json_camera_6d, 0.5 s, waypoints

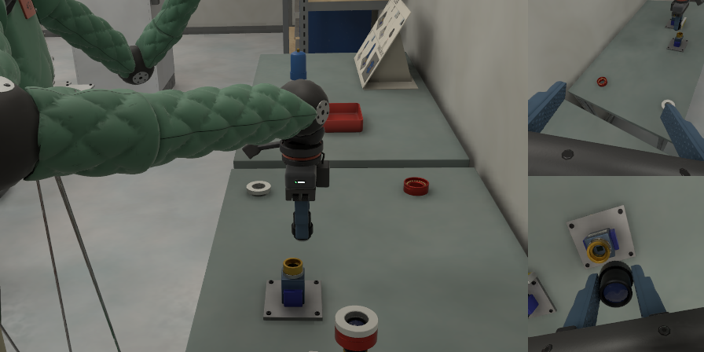R 65 82 1081, 4 91 42, 10 -42 90, 36. L -1 -497 1581, 51 73 -46, -85 51 -13, 110. Camera 672, -3 -91 -42
{"right": {"position": [0.065, 0.082, 1.081], "rotation": [-0.994, -0.008, 0.108, 0.101, -0.422, 0.901], "gripper": 0.036}, "left": {"position": [-0.001, -0.497, 1.581], "rotation": [-0.136, -0.458, -0.878, -0.852, 0.506, -0.133], "gripper": 0.110}}

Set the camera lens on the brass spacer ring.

{"right": {"position": [0.047, 0.081, 1.061], "rotation": [-0.990, 0.084, -0.114, -0.139, -0.414, 0.900], "gripper": 0.000}, "left": {"position": [0.000, -0.497, 1.581], "rotation": [-0.135, -0.459, -0.878, -0.853, 0.506, -0.133], "gripper": 0.110}}
